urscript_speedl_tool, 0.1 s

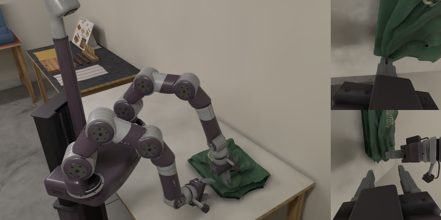R 124 983 1028, 65 42 63, 30 -91 30, 60. L 212 1023 1117, 22 97 3, 86 -21 47, 4. Base. Camera 1137, -3 50 87, 100 6 0

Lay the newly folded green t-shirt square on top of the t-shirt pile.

speedl(in_tool([0.000, 0.000, 0.000, 0.00, 0.00, 0.00]), a=5) # right
rq_move(92) # right
speedl(in_tool([-0.004, -0.011, 0.004, -0.01, -0.03, -0.01]), a=5) # left
rq_move(251) # left
set_base([0.000, 0.000, 0.00])
